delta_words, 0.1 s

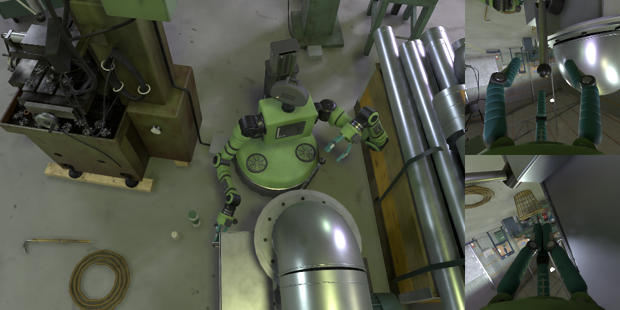R -142 1842 437, -40 44 -80, 91 10 -41, 3. L 392 1387 707, -68 45 -58, 73 31 -62, 74. Camera 2234, -3 89 45, 100 3 0

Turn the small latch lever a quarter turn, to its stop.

R left 12 down 16 away 29 tipaway 5 cw 8 tipleft 8 open 3 L left 10 up 3 near 9 tipaway 0
